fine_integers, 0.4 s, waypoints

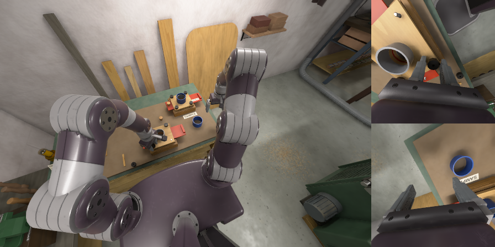R 404 -390 998, 1 0 -100, 23 97 0, 94. L 335 45 939, 0 0 -100, -73 69 0, 36. Base. Camera 7 -28 1614, 50 -20 -84, -37 -93 0
40402,-38972,99778,3612,31153,36,9400,33471,4482,93945,-12397,28867,61,3592,0,0,0

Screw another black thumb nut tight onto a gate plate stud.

40405,-38963,99782,3612,31151,26,9400,33484,4438,94014,-24241,20038,119,3592,-22,3,0
